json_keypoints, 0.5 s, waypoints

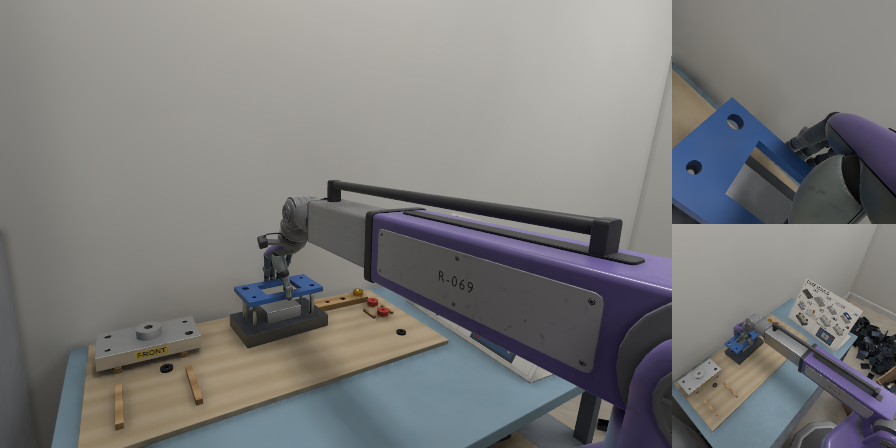R 786 204 117, 0 -6 -100, 95 31 -1, 93, tips 15 -8 123, 21 102 120, 4 101 123, -13 102 120, -28 95 102. Base. Camera -63 308 473, 94 -27 -23, -27 -96 4
{"arm": {"points": [785.4, 210.3, 236.9, 732.1, 185.9, 117.9, 839.5, 221.4, 116.3], "thumb": [15.0, -7.6, 122.5], "index": [20.8, 101.9, 119.6], "middle": [3.9, 101.2, 123.3], "ring": [-12.8, 101.7, 120.0], "little": [-27.9, 95.3, 101.7]}, "base": [0.0, 0.0, 0.000]}

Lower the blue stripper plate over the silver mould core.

{"arm": {"points": [785.2, 210.3, 226.1, 738.7, 188.2, 106.9, 832.8, 219.3, 105.6], "thumb": [16.0, 38.5, 119.5], "index": [20.9, 79.9, 123.5], "middle": [4.4, 83.6, 124.0], "ring": [-12.2, 94.2, 121.4], "little": [-27.9, 95.9, 101.6]}, "base": [0.2, 0.2, 0.000]}
